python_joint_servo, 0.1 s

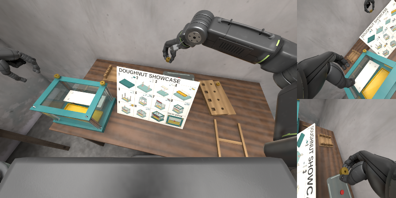R joints 89 43 -85 103 69 -63 36, 564 -96 314, 0 1 -100, 87 49 1, 18, tips 12 24 105, 19 54 105, 5 55 105, -9 35 48, -18 35 43. L joints 75 104 -60 119 106 -65 -8, 392 409 387, 1 0 -100, -91 42 0, 34, tips 13 -16 105, 20 -62 105, 5 -63 105, -8 -34 56, -19 -34 49. Torso joints 791. Base. Head 0 58. Camera 122 1 666, 52 0 -85, 0 -100 0
right.servo_j([1.556, 0.742, -1.489, 1.806, 1.212, -1.092, 0.633])
right.gripper.move(0.018)
right.move_thumb(0.012, 0.024, 0.105)
right.move_index(0.019, 0.054, 0.105)
right.move_middle(0.005, 0.055, 0.105)
right.move_ring(-0.009, 0.035, 0.048)
right.move_little(-0.018, 0.035, 0.043)
left.servo_j([1.314, 1.816, -1.042, 2.075, 1.846, -1.136, -0.147])
left.gripper.move(0.034)
left.move_thumb(0.013, -0.016, 0.105)
left.move_index(0.020, -0.062, 0.105)
left.move_middle(0.005, -0.063, 0.105)
left.move_ring(-0.008, -0.034, 0.056)
left.move_little(-0.019, -0.034, 0.049)
torso.move(0.791)
base.move(0.000, 0.000, 0.000)
head.move(0.000, 1.018)

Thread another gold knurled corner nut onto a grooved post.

right.servo_j([1.556, 0.740, -1.489, 1.805, 1.212, -1.092, 0.633])
right.gripper.move(0.003)
right.move_thumb(0.013, 0.039, 0.100)
right.move_index(0.018, 0.049, 0.103)
right.move_middle(0.005, 0.047, 0.103)
right.move_ring(-0.009, 0.036, 0.047)
left.servo_j([1.314, 1.816, -1.043, 2.074, 1.847, -1.136, -0.149])
left.move_little(-0.018, -0.034, 0.048)
base.move(0.001, 0.001, 0.028)
